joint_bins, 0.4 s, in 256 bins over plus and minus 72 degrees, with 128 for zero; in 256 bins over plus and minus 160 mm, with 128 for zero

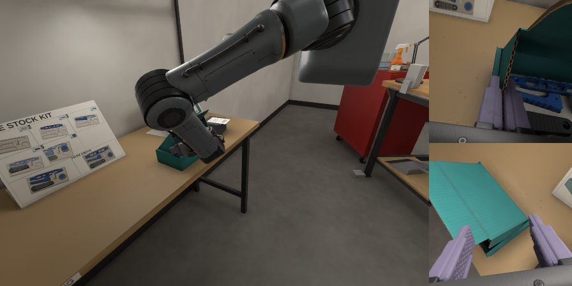R joints 99 36 -112 105 -33 -2 -83, 548 -31 258, 30 55 -78, 87 -49 -1, 69. L joints 62 45 -128 106 52 -55 -108, 523 217 93, 89 -1 -45, -1 -100 0, 6. Torso joints 494. Base. Camera -49 747 509, 50 -73 -46, -84 -55 -4

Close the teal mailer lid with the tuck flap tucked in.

124 100 129 98 126 154 111 188 128 128 128 128 128 128 128 1 128 128 128 128
